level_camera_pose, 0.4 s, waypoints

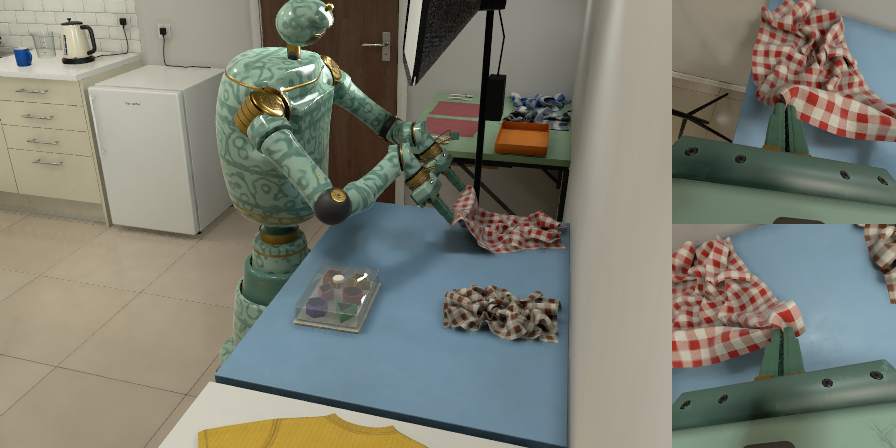R 294 747 1618, 63 75 -20, -31 0 -95, 2. L 361 745 1829, 64 73 -22, -31 -1 -95, 2. Base. Camera 1638, -1 43 90, 100 2 0
R574687654563575480469500405002 L590686707564573478469499405002 B500500500

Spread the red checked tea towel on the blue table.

R574687654563575480469500405003 L590686707564573478469499405000 B491490500
